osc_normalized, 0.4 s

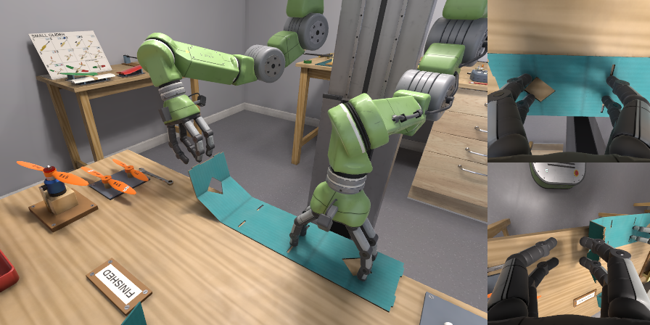R 466 -261 91, 1 40 -92, 2 92 40, 34, tips 18 -25 147, 18 25 147, -18 25 147, -18 -25 147. L 505 115 16, 0 0 -100, -3 -100 0, 115, tips 18 66 146, 18 -65 146, -18 -66 146, -18 66 147. Base. Camera 920 199 418, -72 -50 -48, -57 82 1

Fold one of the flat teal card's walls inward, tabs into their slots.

[0.057, 0.224, -0.021, 0.118, -0.010, -0.003, 0.46, 0.000, 0.000, 0.000, 0.000, 0.000, 0.000, 0.000, 0.000, 0.000, 0.000, 0.000, 0.000, -0.001, -0.002, 0.001, 0.000, 0.000, 0.000, -0.82, 0.000, 0.000, 0.000, 0.000, 0.000, 0.000, 0.000, 0.000, 0.000, 0.000, 0.000, 0.000, 0.000, 0.000, 0.000]
